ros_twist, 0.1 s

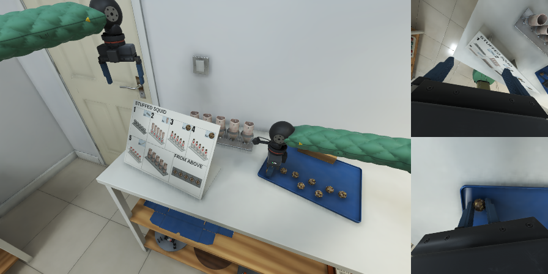R 669 -280 23, 0 0 -100, 94 -34 0, 26. L 806 299 375, 0 0 -100, 0 -100 0, 110. Base. Camera 150 0 637, 77 0 -63, 0 -100 0

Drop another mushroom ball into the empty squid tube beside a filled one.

right_twist: {linear: {x: 0.002, y: -0.002, z: 0.112}, angular: {x: 0.00, y: 0.00, z: 0.00}}
right_gripper: {position: 0.024}
left_twist: {linear: {x: 0.003, y: 0.000, z: -0.002}, angular: {x: 0.00, y: 0.00, z: 0.00}}
left_gripper: {position: 0.110}
cmd_vel: {linear: {x: 0.000, y: 0.000}, angular: {z: 0.00}}
